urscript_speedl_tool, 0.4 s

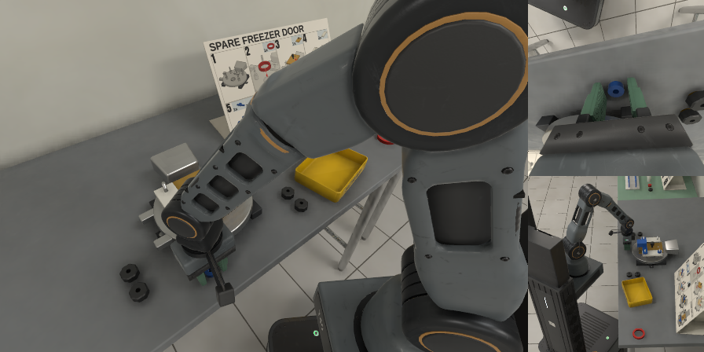R -98 511 249, 0 100 0, -78 0 -62, 35. Base. Camera 529, 1 71 70, 100 -2 0

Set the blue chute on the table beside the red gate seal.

speedl(in_tool([-0.031, -0.023, -0.183, 0.00, 0.00, 0.00]), a=5)
rq_move(111)
set_base([0.000, 0.000, 0.000])
